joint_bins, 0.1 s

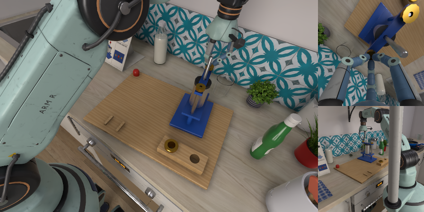R joints 16 36 53 2 85 -127, 589 -162 255, 0 0 -100, -37 93 0, 7, tips 0 -12 147, 10 6 146, -10 6 146. Torso joints 300. Base. Camera 72 -299 590, 54 36 -77, 60 -80 5

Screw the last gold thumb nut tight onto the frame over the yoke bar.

128 128 128 128 128 87 13 128 128 128 128 128 128 128 128 128 128 128 128 128
